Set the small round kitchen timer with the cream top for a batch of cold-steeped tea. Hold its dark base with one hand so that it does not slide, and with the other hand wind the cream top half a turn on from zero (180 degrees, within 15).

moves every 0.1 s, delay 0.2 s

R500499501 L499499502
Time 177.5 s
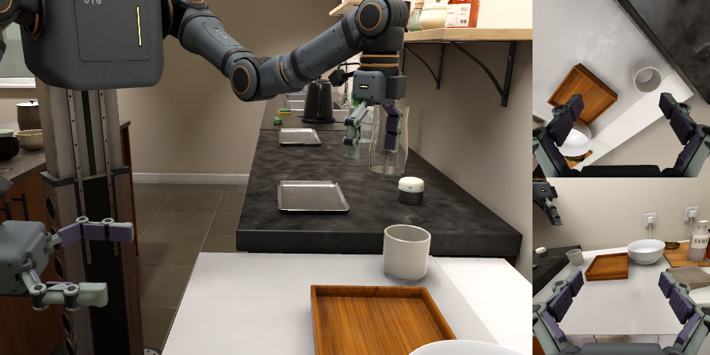C516 R458558367600507504503516401106e359542433 L548544440500600500574500568106e496515497

hold
Re505497499 L499500502e500496500
Re506494500 Le500493500
R499499502e507490500 L500500501e499490501
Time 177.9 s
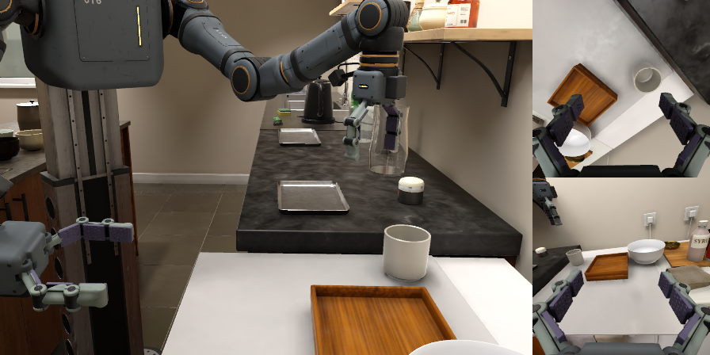C516 R458558366600507504503516401106e359542433 L548544440500600500574500568106e496515497

Re509486500 Le499488501
Re511483500 Le498486502
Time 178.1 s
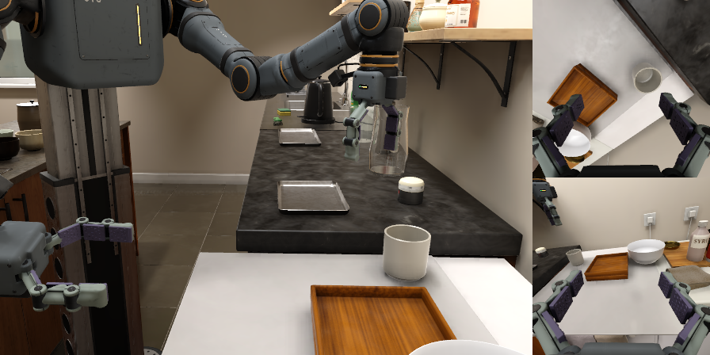C516 R458558366600507504503516401106e359541433 L548544440500600500574500568106e496514497

Re513479499 Le498484503
Re515476499 Le497482503
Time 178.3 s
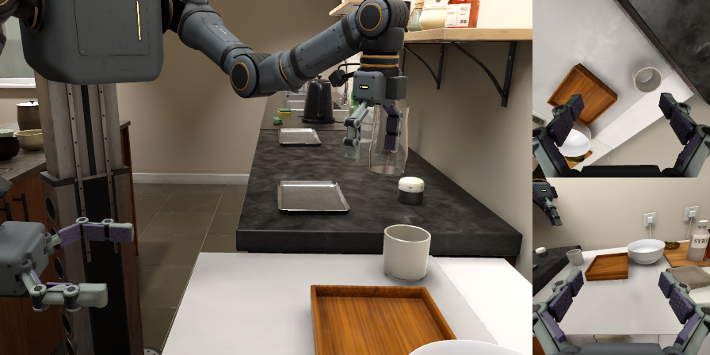C516 R458558367600507504503516401106e360539433 L548544440500600500574500568106e495513497

Re516474498 L499500502e497480503
Re517472497 Le497479503
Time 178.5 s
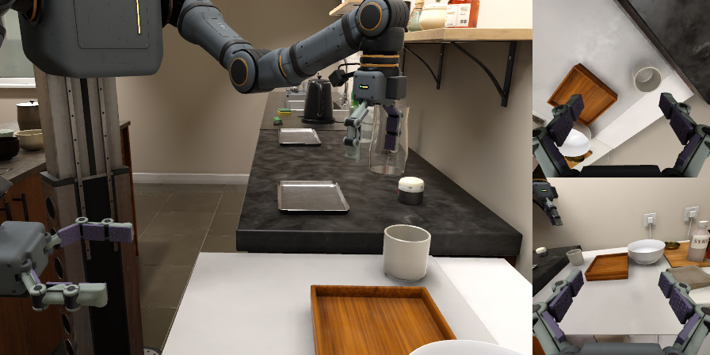C516 R458558366600507504503516401106e361536433 L548544440500600500574500568106e495511498

R500499501e518471496 Le498478503
Re519471495 Le498478502
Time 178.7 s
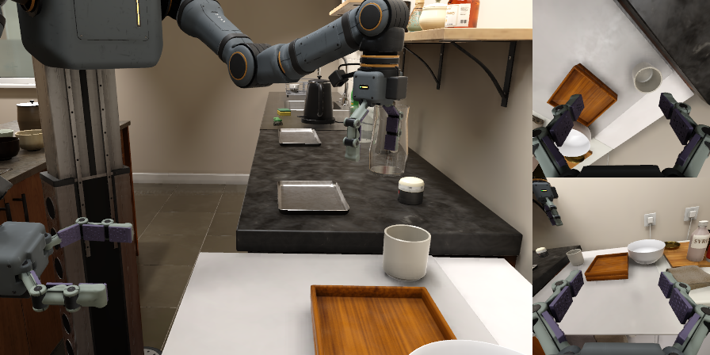C516 R458558367600507504503516401106e363532433 L548544440500600500574500568106e494508499

Re519471494 Le498478502
Re518471493 Le499478501
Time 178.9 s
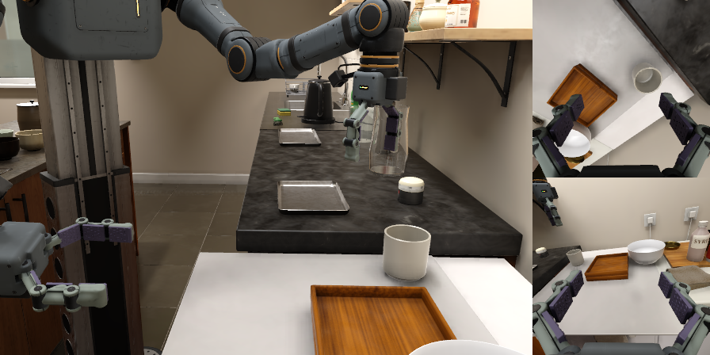C516 R458558367600507504503516401106e366528433 L548544440500600500574500568106e494505499

R500498502e517473493 L499499502e499480501
Re516476492 Le500482501
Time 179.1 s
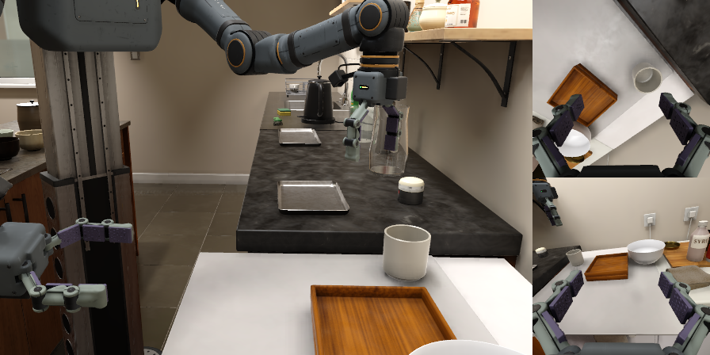C516 R458558366600506504503516401106e369523432 L548544440500600500574500568106e493501500

Re514479493 L499498502e500485500
Le501488500
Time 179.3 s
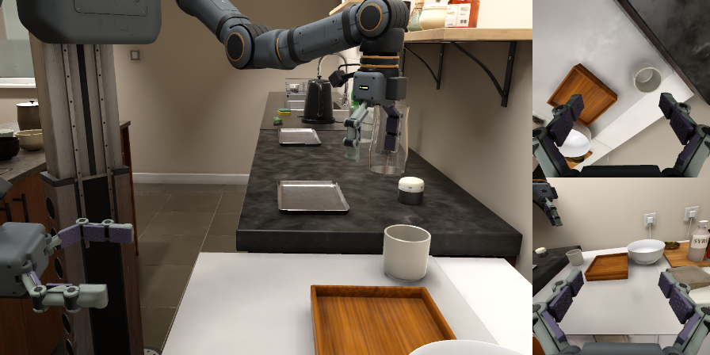C516 R458558366600507504503516401106e371519431 L548544440500600500574500568106e493498500

hold
hold
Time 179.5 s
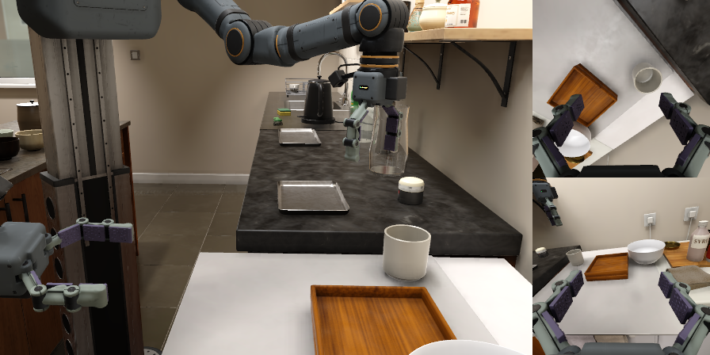C516 R458558367600507504503516401106e373515430 L548544440500600500574500568106e493496500

hold
hold
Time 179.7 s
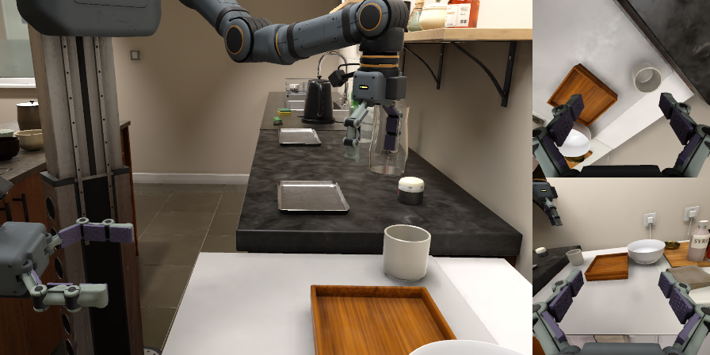C516 R458558367600507504503516401106e374513430 L548544440500600500574500568106e493495501

R501495504492497499500 L505502501495496500500
R503492507483494498500 L512506501489491501500
R505489511472490497500 L520511502482484501500
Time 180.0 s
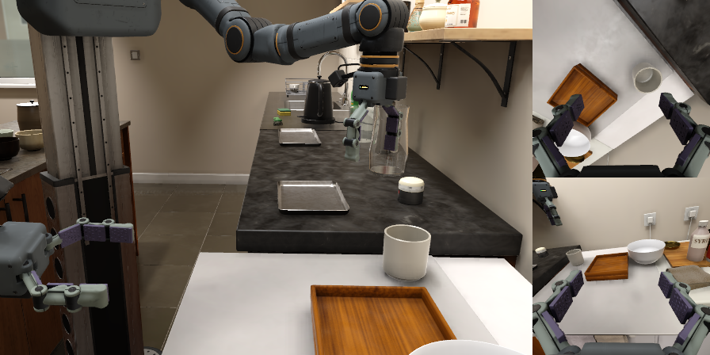C516 R458558366600507504503516401106e374513430 L548544440500600500574500568106e493495501

R508487514464488496500 L525514503478480502500
R509487517460486495500 L527514504475477502500
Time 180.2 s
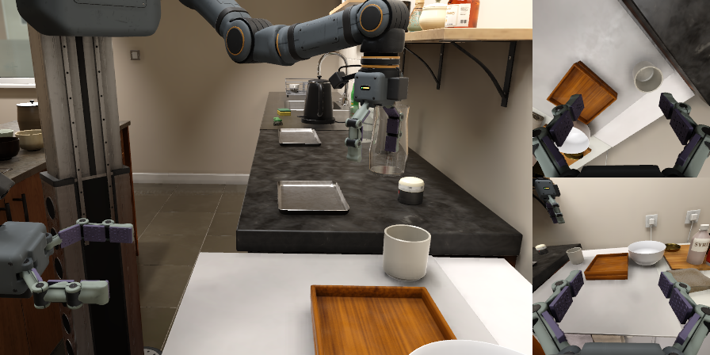C516 R459558367600506506505510401106e375513429 L549545440500600496571503570106e493496502

R510486518458485494500 L527512505474477503500
R509487517457484493500 L526509507474476504500
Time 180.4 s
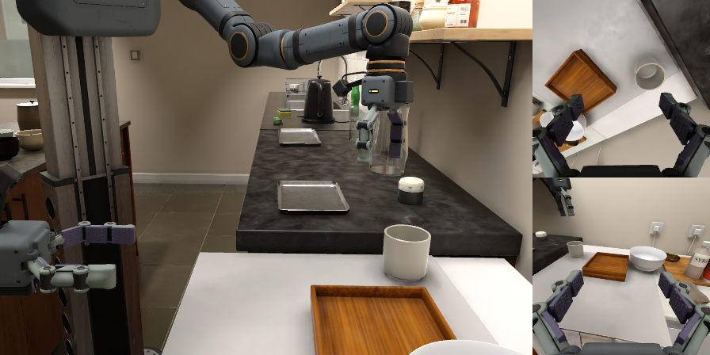C516 R460556369599506511512491401106e376512428 L553547440500599485563512576106e495498506

R509487516457484492500 L524507508474476504500
R509488516457483491500 L523505510474475505500
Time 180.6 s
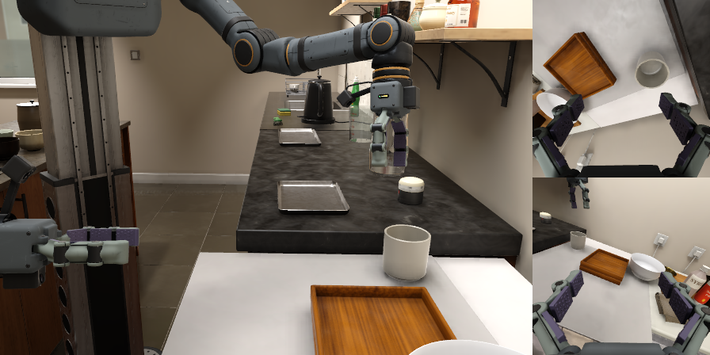C516 R462554371598507518519467407106e377512428 L557550441501596471553524582106e496501512

R510489516458483491500 L522503511474475505500
R510490516458483490500 L521500514474476506500
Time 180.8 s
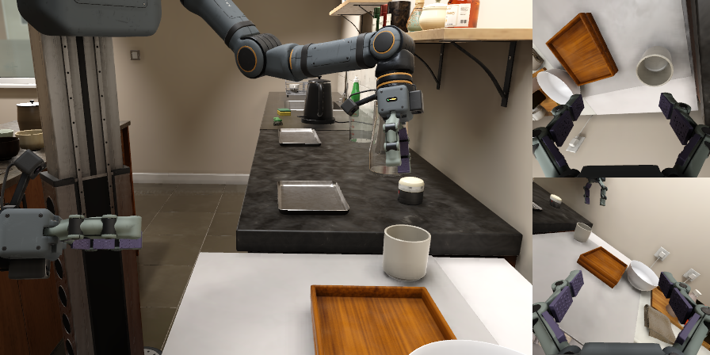C516 R463552374597508524525445420106e379511427 L562551441503591458541537584106e497504518

R510491516459483490500 L520499516475476507500
R509492515459482489500 L518497518475476508500
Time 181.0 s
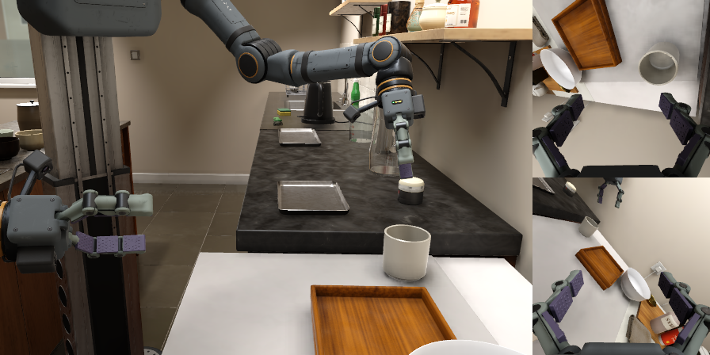C516 R465551376595510530528431434106e381509426 L564552442506586449531547583106e498507525

R509493514459481489500 L517496519475476508500
R509494513459481489500 L516495521475476509500
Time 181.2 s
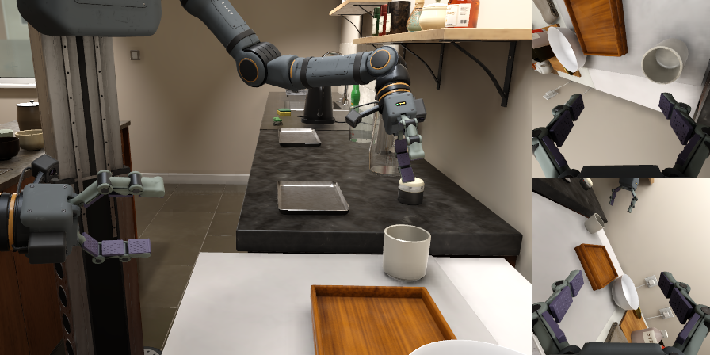C516 R467550378592513537529413461106e382508425 L569553445512576437515562577106e497509532

R510494512459481489500 L515494522476476509500
R509495512460480488500 L514493525476476510500
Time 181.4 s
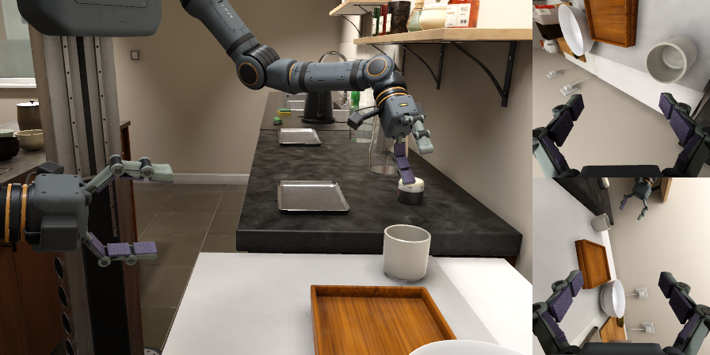C516 R469549381588518543526405485106e385507424 L572552448517568429501572569106e496511538

R509496511460480488500 L513493527477476511500
R509497510461479487500 L513493528477476511500
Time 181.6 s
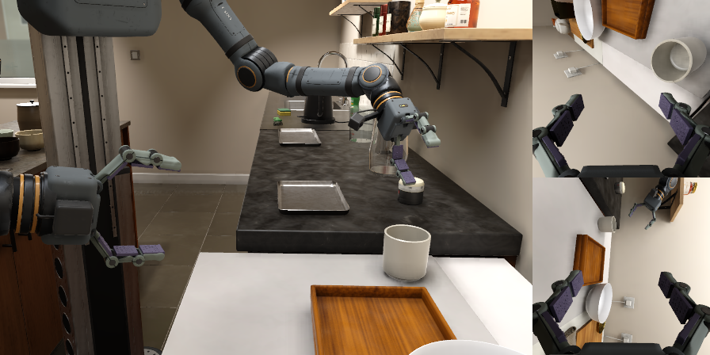C516 R471548383585523548520403511106e387506423 L575551451524559423488581558106e495512544

R509497508461479487500 L513494529477476511500
R509498507462478487500 L512495531477476512500
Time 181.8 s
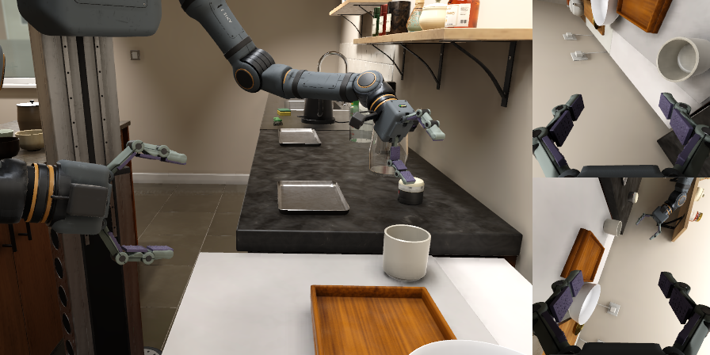C516 R472548384581529551511407534106e389505423 L577550455531550419476586545106e494513550

R509499506462477487500 L512496533477476512500
R509499505462477487500 L511497535478476513500
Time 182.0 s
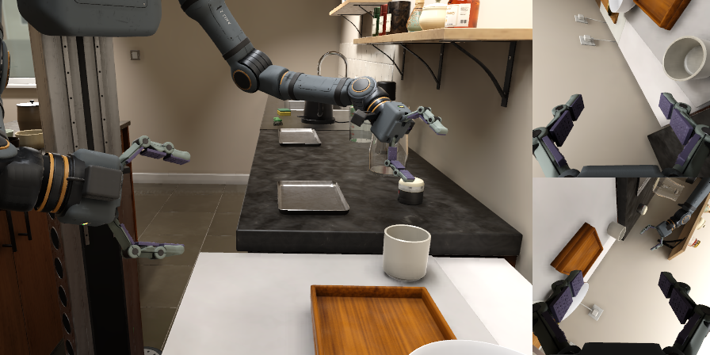C516 R474547385578533553503414550106e391505423 L579550459537544418467588533106e492514555

R509499504462476487500 L511499537478476513500
R509499502462476487500 L510500538478476513500
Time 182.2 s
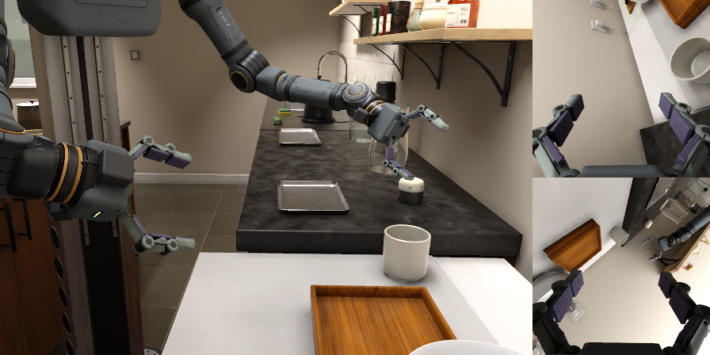C516 R475547386574540555489427567106e393504423 L581549464545537419457589517106e490514559

R510499502463475487500 L509502539479476513500
R510500501463475487500 L508504540479475513500
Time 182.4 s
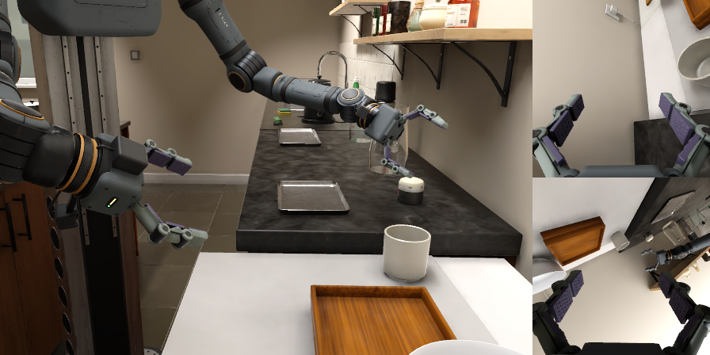C516 R477547387570546555475444579106e395503423 L583549469553531421449586499106e488514563

R511499500464475488500 L507506541480475514500
R511499499464474488500 L505509542480475514500
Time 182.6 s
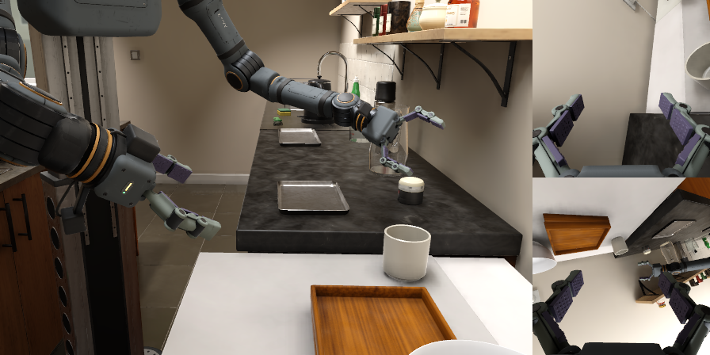C516 R479547387565555553456470585106e397503424 L586549477564525427443579477106e486514567

R511499498464474488500 L503510542481475514500
R511499498464473488500 L501513542481475514500
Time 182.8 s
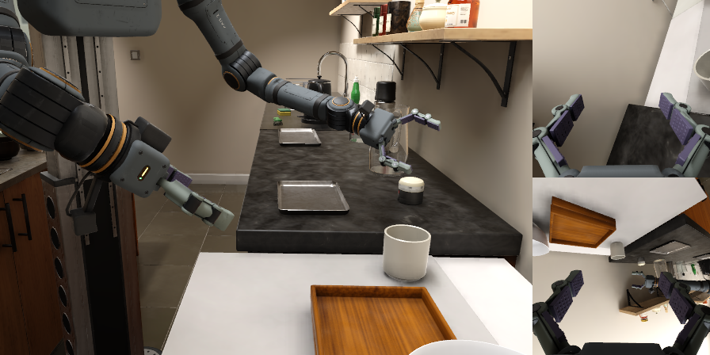C516 R481548387562559551446486583106e399502425 L587550482570523432441573465106e484514570

R512499498464473488500 L499515542481474514500
R512499498465472489500 L497518542481474514500
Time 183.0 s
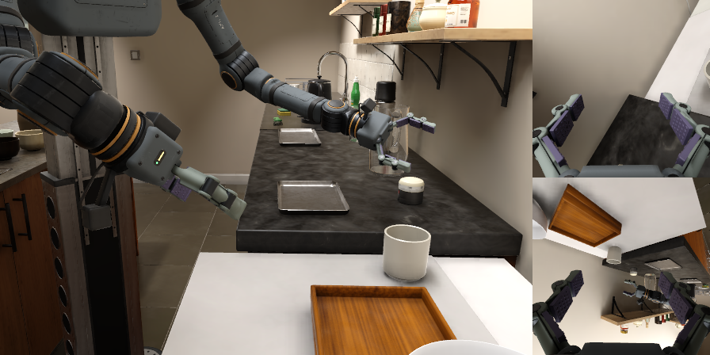C516 R483548387558567546431511572106e401502426 L588552491578522442442560445106e483514572

R513498498465472489500 L495520541482474514500
R513497498465472490500 L492522540482474515500
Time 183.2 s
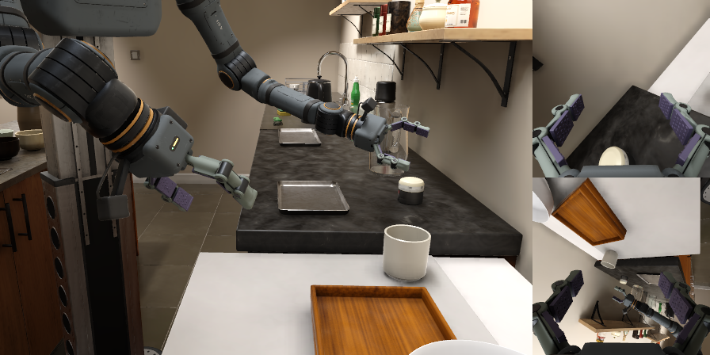C516 R485548386556572541422529556106e402503427 L589555498584523451446549431106e481514574

R513497498465472490500 L489523538483474515500
R513497499465472490500 L485525536483474516500
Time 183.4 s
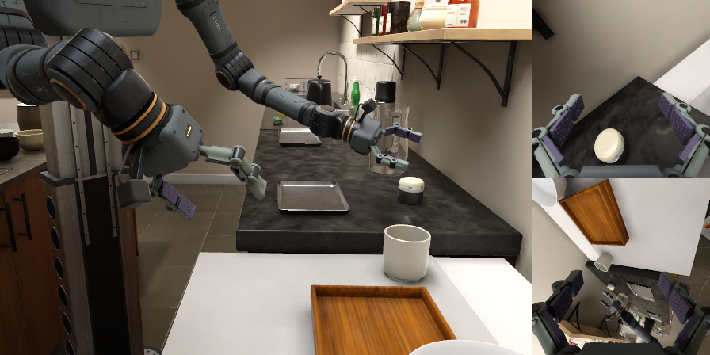C516 R488548386555576535417543536106e404503429 L588558505588526461454537419106e479514576

R513497500466473491500 L483526533484475515500
R511496501470476492500 L482525528485477514500
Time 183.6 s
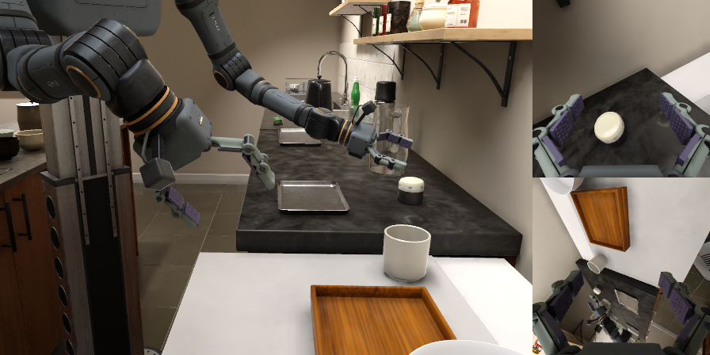C516 R490547386554579530416551518106e405504431 L588561509590529469461527412106e477515577

R509496500476480494500 L484521522488481512500
R505498500485487496500 L488513513492488508500
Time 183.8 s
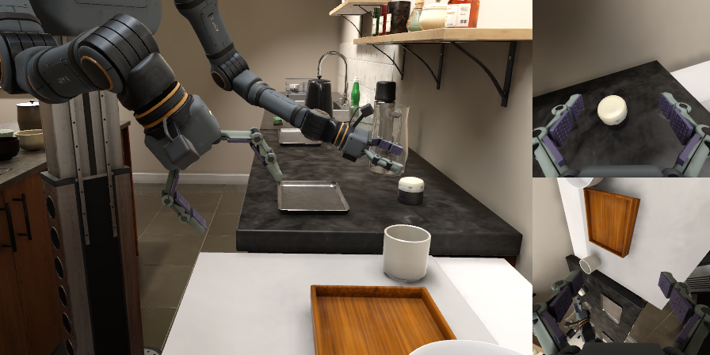C516 R492547385554581521419557488106e406505434 L585566517591536481475512404106e476515577

hold
hold
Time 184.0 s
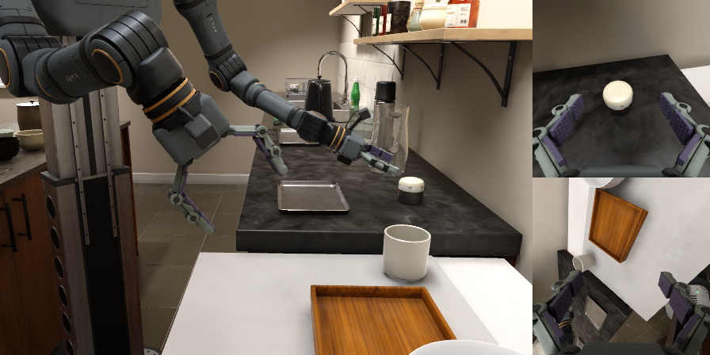C516 R494547386555582515424557469106e407507436 L582571521590542489487503401106e474515577

hold
R498499501
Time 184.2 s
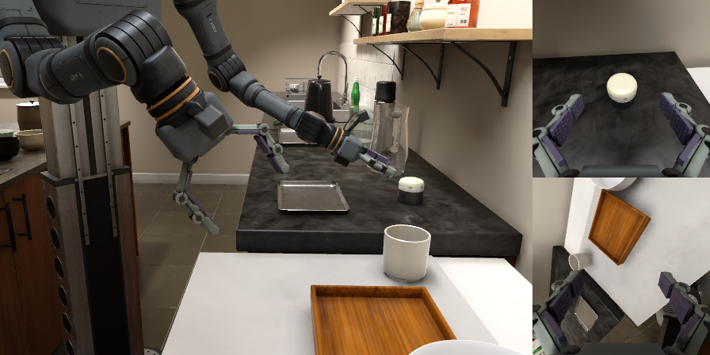C516 R495546385555582513427556461106e407507437 L581572523589545492491500400106e474515578

hold
hold
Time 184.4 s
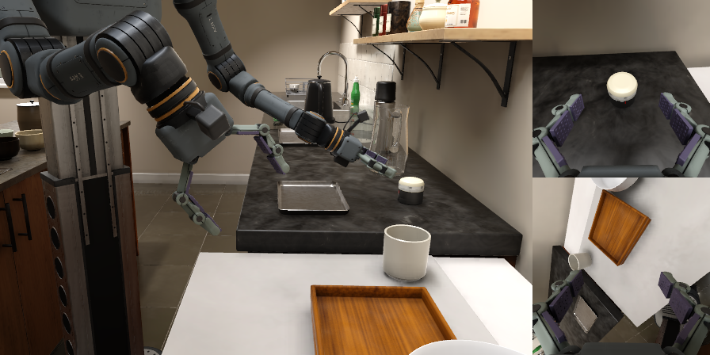C516 R495546385556582513427556461106e407507437 L581572523589545492492500400106e474515578

hold
R497498501 L498497501
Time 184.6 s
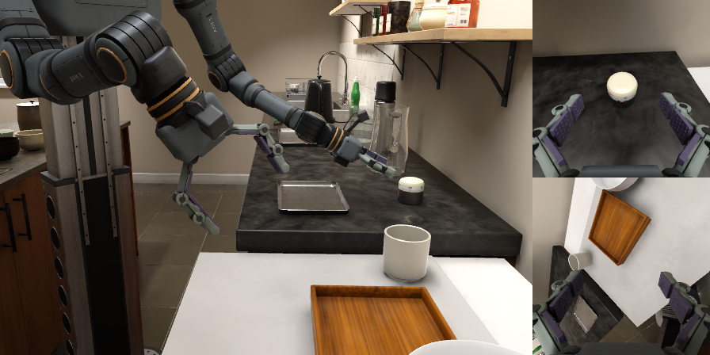C516 R495546385556582513427556461106e407507437 L581572523589545492491500400106e474515578

hold
hold
hold
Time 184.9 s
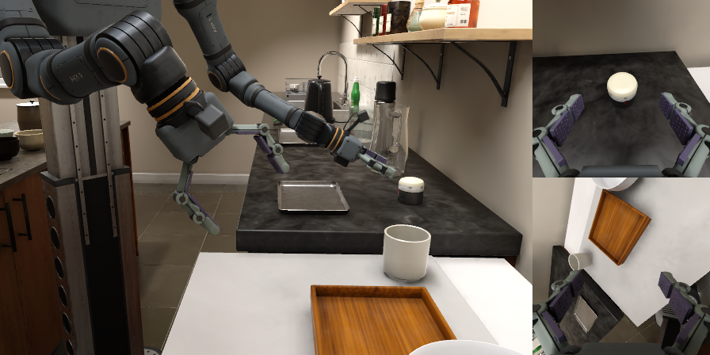C516 R495546385556582513427556461106e407507437 L581572523589545492491500400106e474515578

hold
R498499500 L502505499500499499500
L506512499500499497500
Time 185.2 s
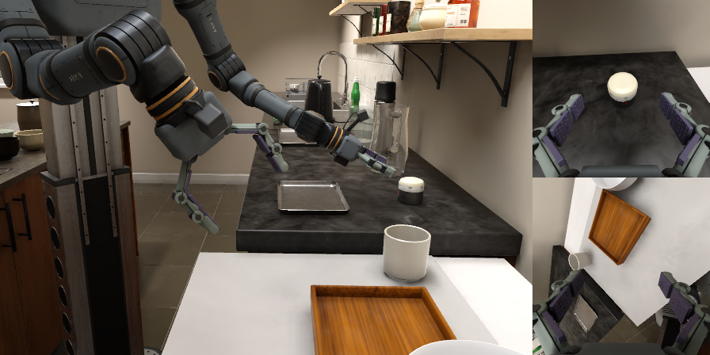C516 R495546386556582513427556461106e407507437 L580572523589545492491500400106e474515578

L510523498500499495500
L513530497500500493500
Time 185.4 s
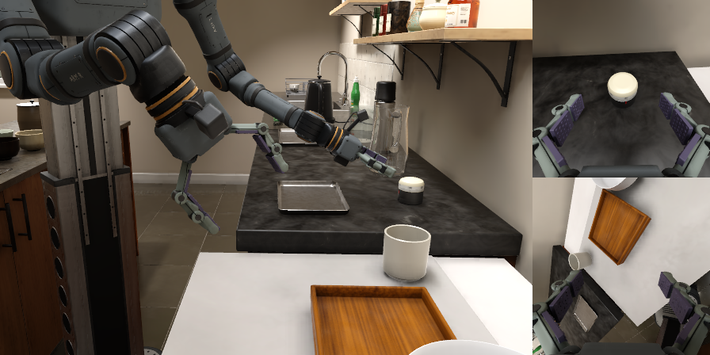C516 R495546386556582513427556461106e407507437 L581572523589545492492500400106e474515578

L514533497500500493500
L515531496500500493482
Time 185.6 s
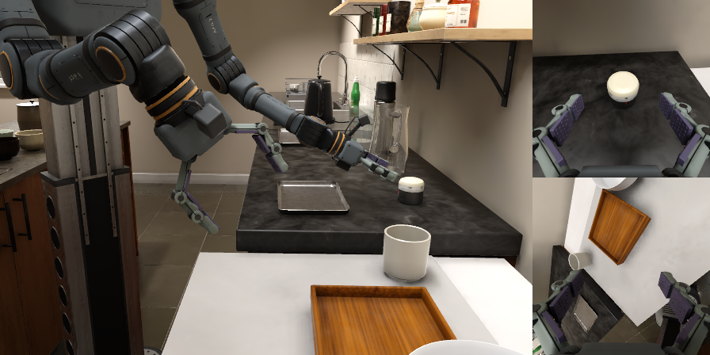C516 R495546386556582513427556461106e407507437 L583575523590543493492500400106e474517574

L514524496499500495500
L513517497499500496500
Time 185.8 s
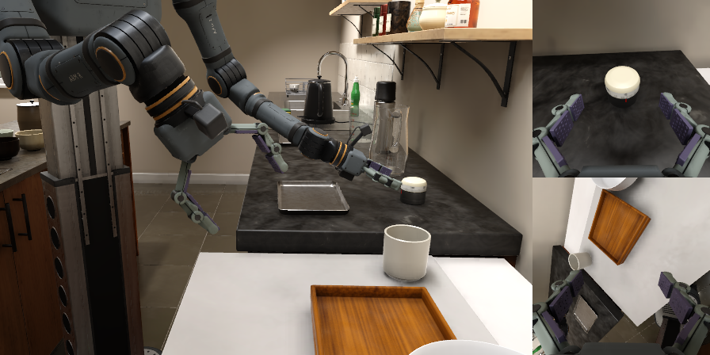C516 R495546386556582513427556461106e407507437 L585581522592539493493500400106e475519567

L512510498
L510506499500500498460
